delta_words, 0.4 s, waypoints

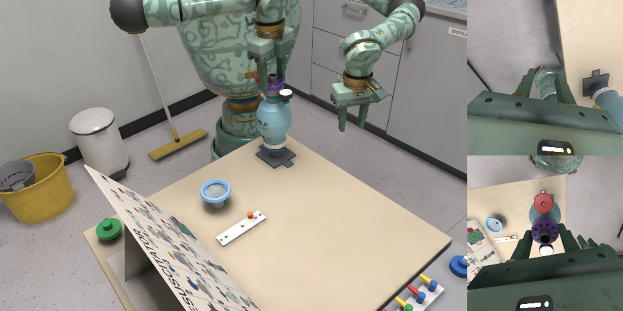R 52 469 856, 1 100 0, 74 0 67, 52. L 253 608 837, -1 100 0, -99 -1 -16, 41. Base. Camera 712, -6 63 77, 100 10 0

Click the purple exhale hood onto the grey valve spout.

R up 8 tipaway 0 close 11 L right 1 near 1 tipaway 0 B500500500
